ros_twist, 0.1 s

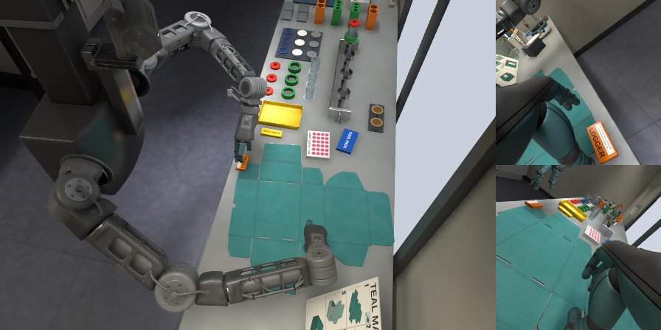R 622 -156 88, -1 17 -99, -3 99 17, 30, tips 16 16 107, 16 78 108, 6 44 74, -10 40 66. L 374 189 95, -1 1 -100, 10 99 0, 96, tips 15 9 124, 24 -102 125, 6 -103 125, -10 -41 66. Base. Camera 530 -656 1178, -10 58 -81, 99 13 -2

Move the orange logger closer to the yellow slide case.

right_twist: {linear: {x: 0.000, y: 0.000, z: 0.000}, angular: {x: 0.00, y: 0.00, z: 0.00}}
right_gripper: {position: 0.030}
right_thumb: {thumb_x: 0.000, thumb_y: 0.000, thumb_z: 0.000}
right_index: {index_x: 0.000, index_y: 0.000, index_z: 0.000}
right_middle: {middle_x: 0.000, middle_y: 0.000, middle_z: 0.000}
right_ring: {ring_x: 0.000, ring_y: 0.000, ring_z: 0.000}
left_twist: {linear: {x: -0.001, y: -0.007, z: -0.085}, angular: {x: 0.00, y: 0.00, z: 0.00}}
left_gripper: {position: 0.096}
left_thumb: {thumb_x: 0.000, thumb_y: 0.000, thumb_z: 0.000}
left_index: {index_x: 0.000, index_y: 0.000, index_z: 0.000}
left_middle: {middle_x: 0.000, middle_y: 0.000, middle_z: 0.000}
left_ring: {ring_x: 0.000, ring_y: 0.000, ring_z: 0.000}
cmd_vel: {linear: {x: 0.000, y: 0.000}, angular: {z: 0.00}}
